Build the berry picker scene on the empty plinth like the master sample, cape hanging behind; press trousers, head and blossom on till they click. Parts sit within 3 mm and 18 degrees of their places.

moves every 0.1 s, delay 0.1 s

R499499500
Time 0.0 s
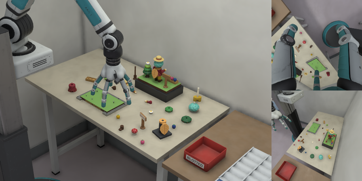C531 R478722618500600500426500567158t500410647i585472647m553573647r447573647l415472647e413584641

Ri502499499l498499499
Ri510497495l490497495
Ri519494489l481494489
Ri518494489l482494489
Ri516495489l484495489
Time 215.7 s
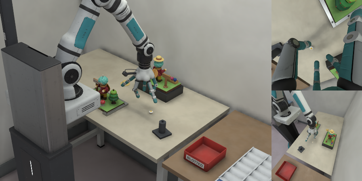C531 R513767691499600500568501573062t500461647i613463629m523532647r477531647l388464630e461622653

R521537489
R515529492500499499500
R509521494
R504511497
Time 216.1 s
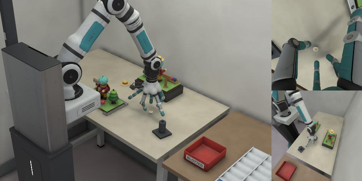C531 R522782688499600500567501574062t500461647i613463629m523532647r477531647l388464630e475632658

R501503499
hold
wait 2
R499502499t500502500m499498500r501499500l499500499
R499505498t500505500m497495500r503496500
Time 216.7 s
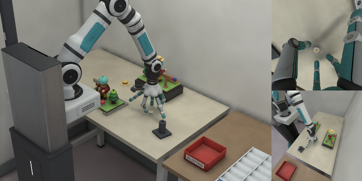C531 R522784687500600500567500574062t500461647i613463629m523532647r477531647l388464630e477634658

R499505499t500509500m495493500r505493500
R500505499t500510500m494491500r506491500
R500505499t500511500m493491500r507491500l498499498
R499505499t500511500m493490500r507490500
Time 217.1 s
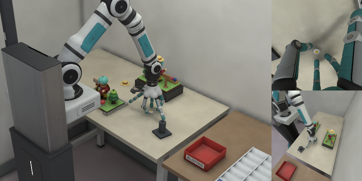C531 R522786687500600500567500574047t500469647i613463629m518525647r481526647l389464631e478636659

R499505499t500511500m493490500r507490500
R500505499t500509500m496495500
R500503499t500505498m497496498r503496498l500500499
Rt500501499m498498499r501498499l499500499
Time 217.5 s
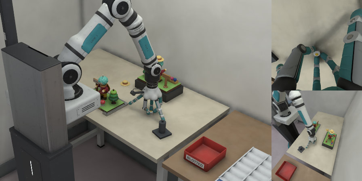C531 R522789687500600500567500574020t500483647i613463629m511515647r489515647l388464630e480637660

Rt500502499r501498499
Rt500506498i499501501m497496498r503496498l499499499
Rt500509496i496502504m496494497r505494497l502500501
Rt500509495i493502506m495493496r505493496l505502504
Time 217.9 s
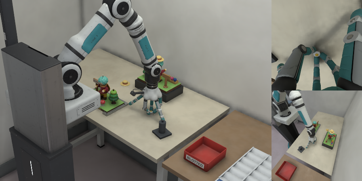C531 R522789687500600500567500574018t500484646i612463630m510514647r489514647l390464632e480637660

Rr505493496l506502505
Rt500508496i494502505l506502505
Ri494502505l506502505
Ri494502505l506502504
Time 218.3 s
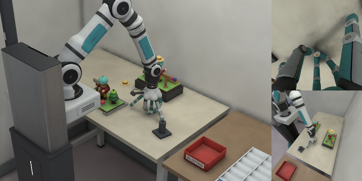C531 R522789687500600500567500574017t500485646i606466636m510514647r490514647l395466636e480638660

hold
hold
R500489500l504501502
R498478500l505502503
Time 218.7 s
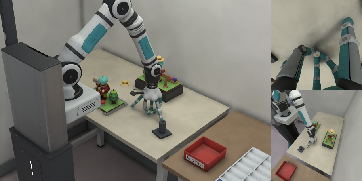C531 R522789687500600500567500574017t500485646i600467640m510513647r490514646l402468640e480638660

R492468502500499500500
R485461504500497500500l505501502
R479455507500496500500
R474454509500495500500l503501501
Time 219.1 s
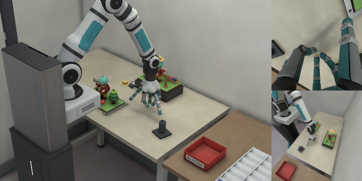C531 R519776688500600500566500576017t500485646i600468640m510513647r490514646l407470643e471629656

R468458511500494501500l502501501
R464462513500493501500
R461466514500493501500
R458470515500492501500
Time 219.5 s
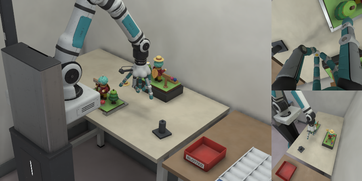C531 R505757693500600500559500581017t500485646i600468640m510513647r490514646l410471645e454618649

R456474516500492500500
R455479516500492500500
R456495515500492501500
R461514514501492501500
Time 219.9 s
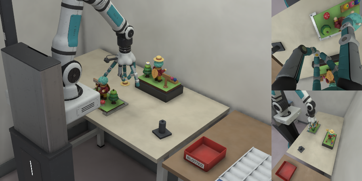C531 R486746700501600500548500588017t500485646i600468640m510513647r490514646l410471645e439613643

R473528510501494501500
R485534505
R494530501500499501500
R499520499
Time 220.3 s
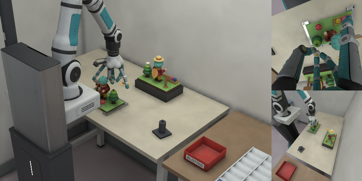C531 R473756705501600500541500591017t500485646i600468640m510513647r490514646l411471645e440614649

R501509499
R501502499r504492496
hold
hold
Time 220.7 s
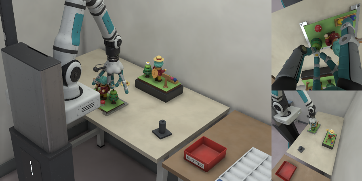C531 R473762705500600500540500591017t500485646i600468640m510513647r490514646l411471645e443616654

R500499498
R500500496
R500501496
R500502497
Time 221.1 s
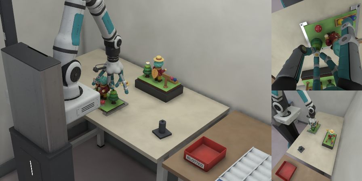C531 R473762705500600500540500591017t500484646i600468640m510513647r490513647l411471645e443616654

R500502498
R500502499
R500502499
R500502499
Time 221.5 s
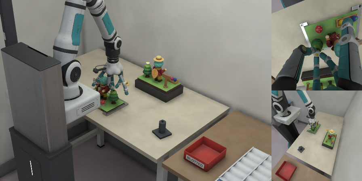C531 R473763704500600500540500591017t500484646i600468640m510513647r490513647l411471645e443617655

R500502499
R500502499
R500502498
R500502498
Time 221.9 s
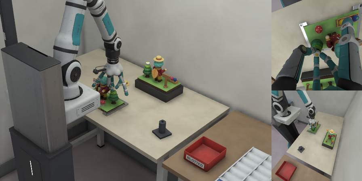C531 R473764704500600500540500591017t500484646i600468640m510513647r490513647l411471645e444617656

R500502498
hold
hold
R500500499t499511494m494492495r507491494l499500499
R500503499t499519488i502500499m490486490r511485489l497499498
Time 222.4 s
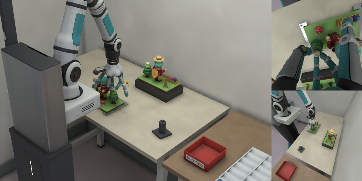C531 R473765704500600500540500591017t500484646i600468640m510513647r490513646l411471645e444617656

R500505499t499527481i501500499m486480484r515479483l497499499
R500507498m486480484l499500500
R500509498t499526481l502500501
R500510498i501499499l503501501
